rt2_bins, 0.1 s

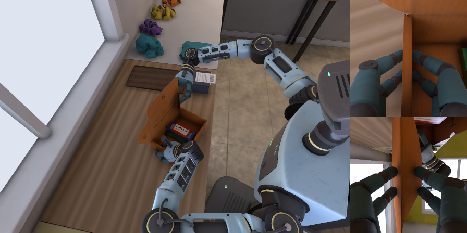R 540 -89 185, -18 92 -35, -98 -19 0, 22, tips 19 -23 130, 19 15 129, -19 22 130, -19 -26 131. L 507 112 36, 69 0 -73, -4 -100 -3, 2, tips 19 9 130, 19 -10 130, -19 -9 131, -19 9 130. Base. Camera 254 394 846, 30 -49 -82, -86 -52 -1

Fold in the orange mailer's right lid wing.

0 128 127 129 128 128 127 238 128 129 128 128 126 128 128 127 128 128 130 127 128 128 128 128 128 128 255 128 128 128 128 128 128 128 128 128 128 128 128 128 128 128
